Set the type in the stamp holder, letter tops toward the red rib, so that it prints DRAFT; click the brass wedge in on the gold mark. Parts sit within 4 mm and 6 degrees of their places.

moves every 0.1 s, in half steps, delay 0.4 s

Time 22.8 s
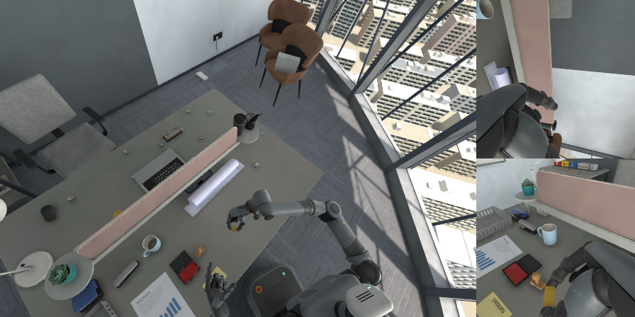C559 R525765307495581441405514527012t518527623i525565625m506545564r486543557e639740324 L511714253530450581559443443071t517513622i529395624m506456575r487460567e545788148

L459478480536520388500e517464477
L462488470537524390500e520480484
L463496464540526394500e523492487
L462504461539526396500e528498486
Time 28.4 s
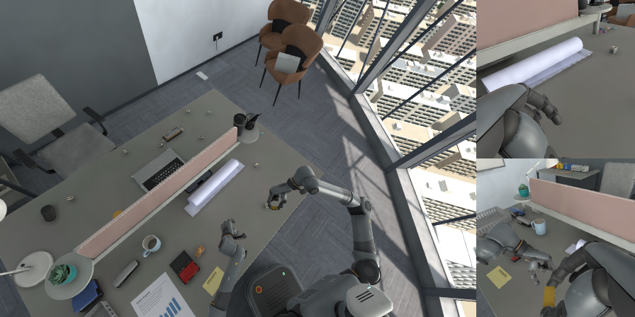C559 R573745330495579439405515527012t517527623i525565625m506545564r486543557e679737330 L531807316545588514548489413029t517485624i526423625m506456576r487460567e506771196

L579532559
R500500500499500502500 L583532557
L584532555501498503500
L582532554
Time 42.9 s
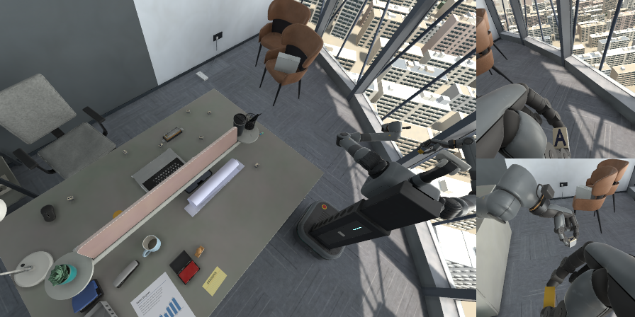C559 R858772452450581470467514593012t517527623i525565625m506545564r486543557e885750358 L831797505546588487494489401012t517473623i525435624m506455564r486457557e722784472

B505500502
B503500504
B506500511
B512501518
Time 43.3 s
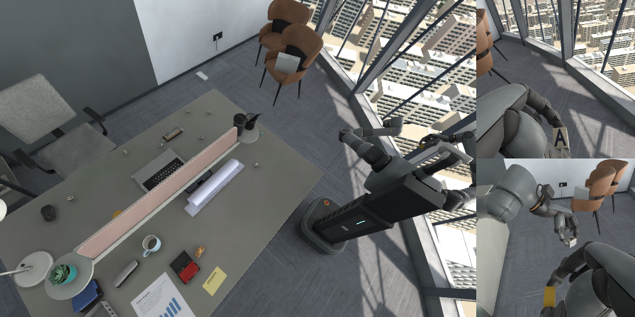C559 R865772463450581469466514593012t517527623i525565625m506545564r486543557e893750369 L837797515546588488495489401012t517473623i525435624m506455564r486457557e729784481

B518501526
R501502507 L499504506 B523501531
B527501535
B532502541
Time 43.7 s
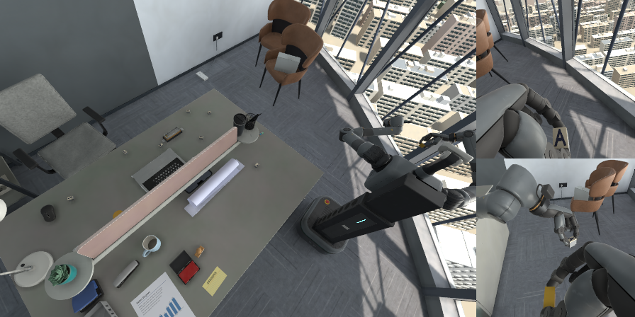C559 R865772465450581469465514593012t517527623i525565625m506545564r486543557e894750372 L837796517546588489496490401012t517473623i525435624m506455564r486457557e729784483

B536502547
B541502554
R497502505 L498502504 B544503558
B548503565
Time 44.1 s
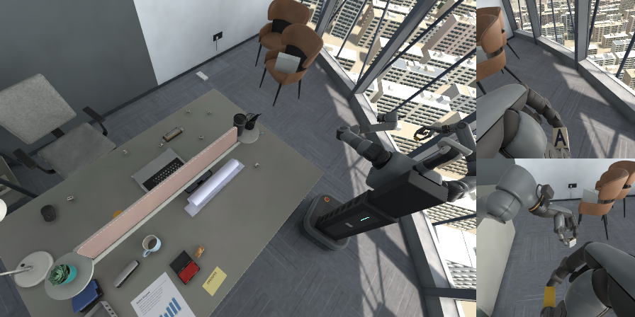C559 R861772482453581464457514589012t517527623i525565625m506545564r486543557e899750391 L828797531547588493505489401012t517473623i525435624m506455564r486457557e724784486

B551503568
L497500501 B554504571
B556504576
B558505580
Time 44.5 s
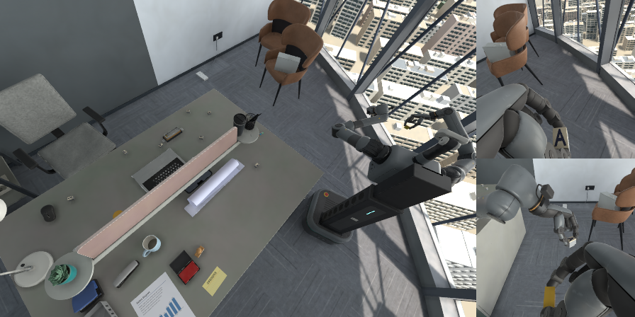C559 R851772510460581457443514581012t517527623i525565625m506545564r486543557e903750427 L811796553547588501521489403012t517473623i525435624m506455564r486457557e715784492

B559505580
B561505582
Lt502485496 B562505582
L498500499 B562506583
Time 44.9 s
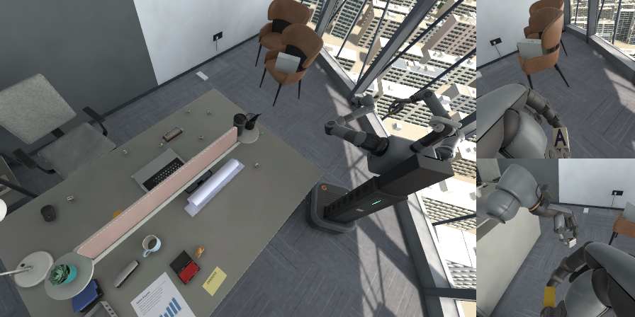C559 R834772540469581450429514569012t517527623i525565625m506545564r486543557e899750475 L786796574546588510539489409012t517473623i525435624m506455564r486457557e702784497

B561506583
B561506581
B560505578
B558505577
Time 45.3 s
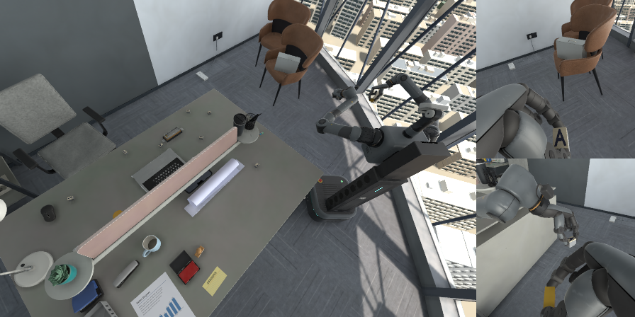C559 R799772577484581444412514546012t517527623i525565625m506545564r486543557e883750526 L743796597542588522563489423012t517473623i525435624m506455564r486457557e686784499

B557505575
B554505571
B551504565
L501498498 B548504560
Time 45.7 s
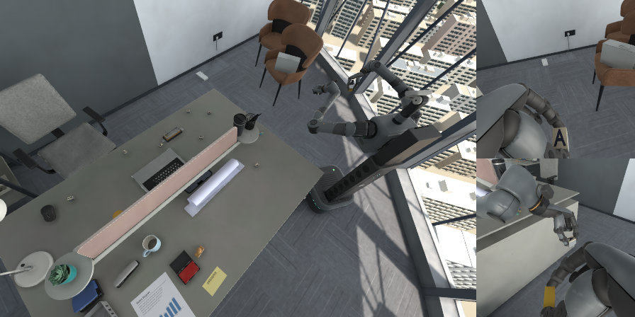C559 R764772599497581441404514525012t517527623i525565625m506545564r486543557e853750573 L705797606536588531579489439012t516473623i525435624m506455564r486457557e670784497

B545503556
B541503550
L503498499 B537502545
R503498499 B532502539
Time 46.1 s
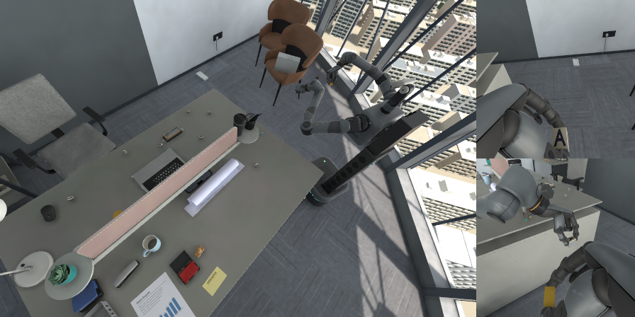C559 R719772613512581442401515499012t517527623i525565625m506545564r486543557e817750608 L660797605527588539592489462012t516473623i525435624m506455564r486457557e656784491

B528501531
B523501525
B518501518
L504498500 B513500514
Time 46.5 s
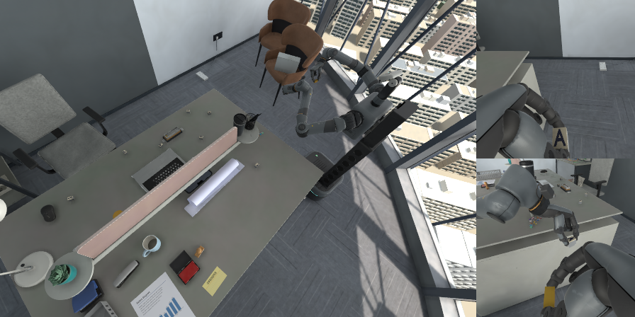C559 R687772616522581445403514482012t517527623i525565625m506545564r486543557e784750628 L631797597519588543597489478012t516473623i525435624m506455564r486457557e646784485

R504498500 B508500508
R504498500 L504498502 B504500503
B503500502
B506500501
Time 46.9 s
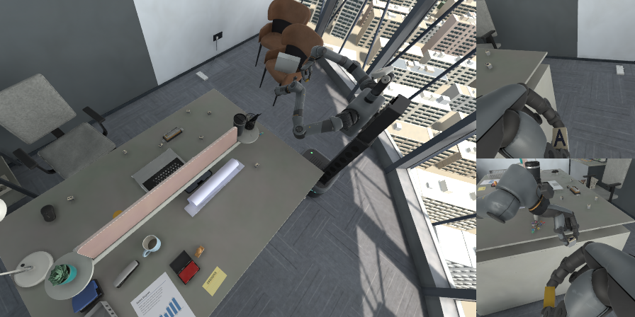C559 R669772616527581448405514473012t517527623i525565625m506545564r486543557e765750637 L615797592515588545599489488012t516473623i525435624m506455564r486457557e641784482

B511500502
B517500501
B522500498
Lt504486496 B526500496
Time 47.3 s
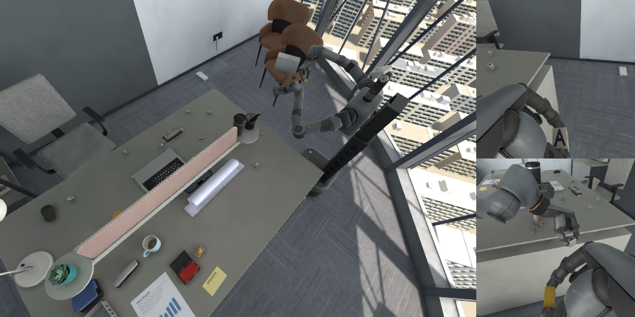C559 R666772617528581448405514472012t517527623i525565625m506545564r486543557e762750639 L613796592515588545599489489012t516473623i525435624m506455564r486457557e640784483

L500500500 B530500495
B535500494
B540499493
B544499494
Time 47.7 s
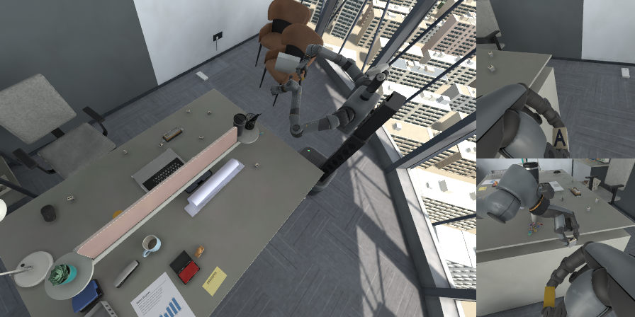C559 R661772619528581449405514471012t517527623i525565625m506545564r486543557e755750644 L608796594514588545599489490012t516473623i525435624m506455564r486457557e635784486

B547499495
B550499497
B554499497
B558499498
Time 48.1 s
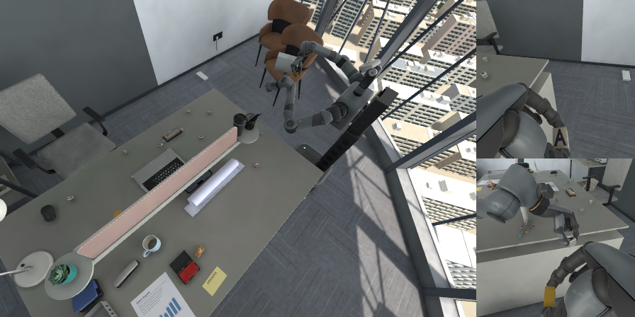C559 R649772630528581449406514471012t517527623i525565625m506545564r486543557e744750654 L596796604514588545599489490012t517473623i525435624m506455564r486457557e624784495

B561499498
B564499499
B566499500
B567499500
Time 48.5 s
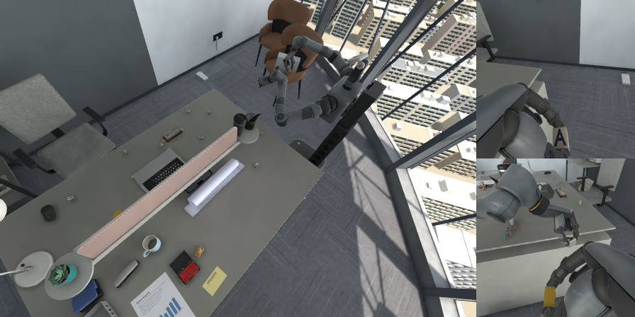C559 R636772643528581449405514471012t517527623i525565625m506545564r486543557e729750668 L582796618514588545599489490012t517473623i525435624m506455564r486457557e608784510

B569499501
B571499502
B572499502
B573499503
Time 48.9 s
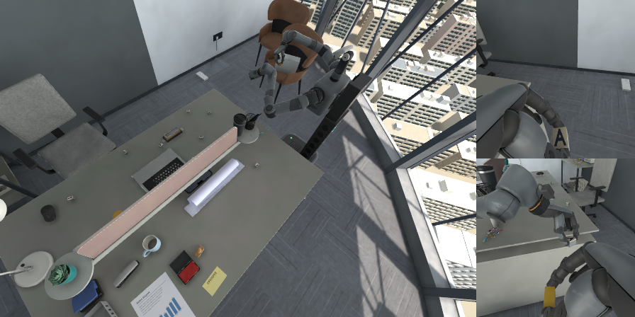C559 R614772664528581448405514471012t517527623i525565625m506545564r486543557e709750686 L560796639514588545599489489012t517473623i525435624m506455564r486457557e588784529

B573500503
B573500503
B573500502
B572500500
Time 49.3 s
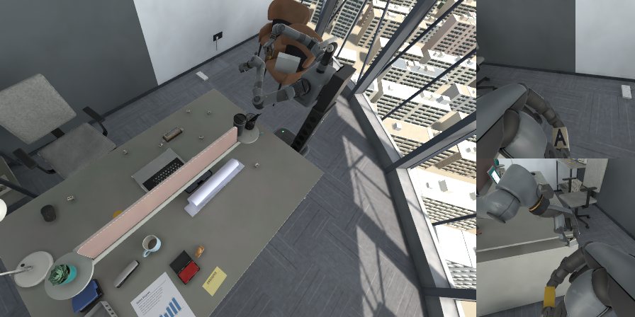C559 R592772684528581448405514472012t517527623i525565625m506545564r486543557e687750707 L538796660514588545599489489012t517473623i525435624m506455564r486457557e565784550

B572500500
B570500500
B569500501
B567500501
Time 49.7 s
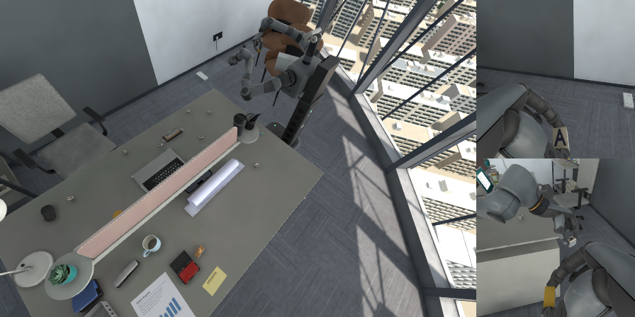C559 R568772705528581448405514471012t517527623i525565625m506545564r486543557e663750728 L514797681514588545599489490012t517473623i525435624m506455564r486457557e542784571

B564500500
B562500500
B560500500
B557500500
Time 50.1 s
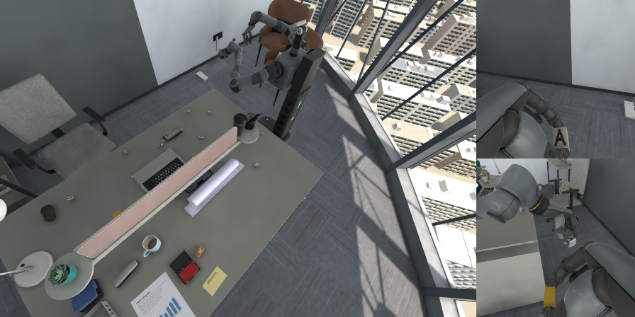C559 R545772726528581448405514471012t517527623i525565625m506545564r486543557e640750749 L491797701514588545599489490012t517473623i525435624m506455564r486457557e519784592

B553500500
B549500501
B545500501
B542500500
